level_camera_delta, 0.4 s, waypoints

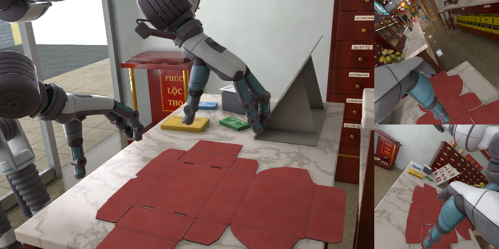R -187 323 710, 17 97 19, 66 -25 71, 119, tips 21 -14 152, 30 130 154, 6 130 154. L 54 260 686, 0 100 0, -92 0 39, 119, tips 22 14 152, 30 -130 154, 6 -130 154. Base. Camera 482, -2 36 93, 100 6 0

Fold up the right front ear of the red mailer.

R500500501500500500500t500500500i500500500m500500500 L500500501500500500500 B511481492
